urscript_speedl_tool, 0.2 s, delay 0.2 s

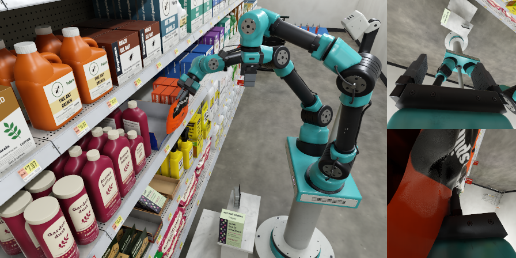R -72 536 1082, -56 62 -54, 82 48 -30, 3. L 195 377 927, 0 100 0, 4 0 100, 94. Camera 1212, -1 54 84, 100 1 0

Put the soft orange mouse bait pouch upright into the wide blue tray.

speedl(in_tool([0.059, -0.083, 0.073, 0.00, 0.02, 0.04]), a=5) # right
rq_move(255) # right
speedl(in_tool([0.000, 0.000, 0.000, 0.00, 0.00, 0.00]), a=5) # left
rq_move(0) # left
